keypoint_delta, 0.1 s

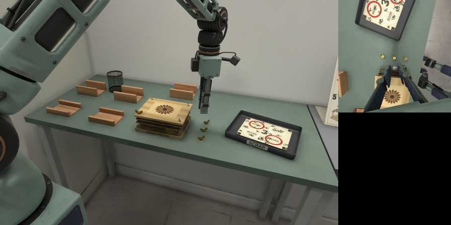R 122 371 681, 0 100 -1, 6 0 -100, 23. Base. Camera 478, 1 51 86, 100 -1 0

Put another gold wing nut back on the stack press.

R510533499495500502507501504 B500500500
